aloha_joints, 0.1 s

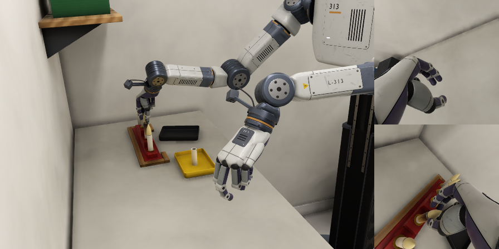R joints 37 23 3 62 -21 -96 79, 589 -538 146, 2 0 -100, -13 -99 0, 21, tips 15 28 125, 24 65 126, 6 64 125, -10 41 65, -22 39 59. L joints 75 20 -78 53 51 -57 43, 772 159 227, 0 0 -100, -100 -5 0, 30, tips 15 -24 125, 24 -69 125, 6 -69 125, -10 -40 66, -22 -39 59. Torso joints 879. Base. Camera 1228 636 648, -54 -75 -38, -80 60 -5
[1.307, 0.343, -1.367, 0.918, 0.884, -0.998, 0.748, 0.31, 0.015, -0.024, 0.125, 0.024, -0.069, 0.125, 0.006, -0.069, 0.125, -0.010, -0.040, 0.066, -0.022, -0.039, 0.059, 0.653, 0.394, 0.049, 1.090, -0.359, -1.672, 1.377, 0.22, 0.015, 0.028, 0.125, 0.024, 0.065, 0.126, 0.006, 0.064, 0.125, -0.010, 0.041, 0.065, -0.022, 0.039, 0.059, 0.879, 0.000, 0.000, 0.000]

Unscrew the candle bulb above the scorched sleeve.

[1.307, 0.344, -1.367, 0.921, 0.884, -0.999, 0.750, 0.31, 0.015, -0.024, 0.125, 0.024, -0.069, 0.126, 0.006, -0.069, 0.126, -0.010, -0.040, 0.066, -0.022, -0.039, 0.059, 0.850, 0.341, 0.087, 0.770, -0.484, -1.779, 1.701, 0.22, 0.015, 0.028, 0.125, 0.024, 0.064, 0.126, 0.006, 0.065, 0.125, -0.010, 0.041, 0.066, -0.021, 0.040, 0.059, 0.879, 0.000, 0.000, 0.000]
